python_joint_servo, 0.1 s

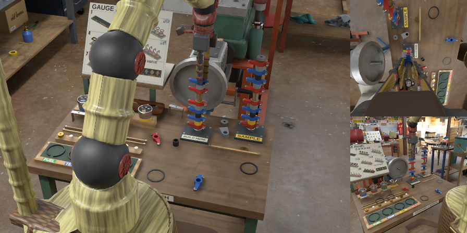R joints 0 26 21 75 0 57 82, 701 1 1036, 0 0 -100, -99 -14 0, 25. Torso joints 251. Camera -550 -412 1806, 75 31 -59, 39 -92 2
arm.servo_j([0.000, 0.461, 0.366, 1.310, 0.002, 0.996, 1.428])
arm.gripper.move(0.025)
torso.move(0.251)

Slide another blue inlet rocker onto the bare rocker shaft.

arm.gripper.move(0.041)
